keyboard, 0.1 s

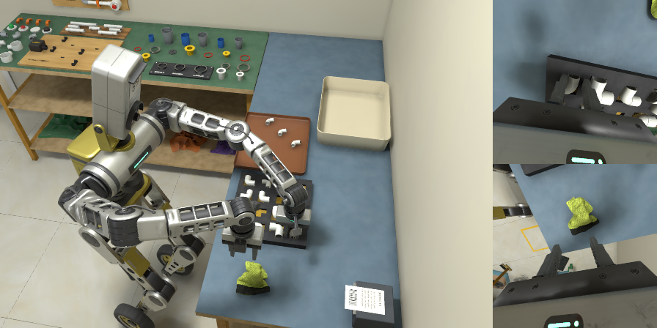R -27 1108 675, 0 100 0, 98 0 -19, 55. L 135 1254 843, 0 100 0, -98 0 19, 29. Base. Camera 1292, -1 73 68, 100 2 0

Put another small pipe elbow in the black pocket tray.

L> r5
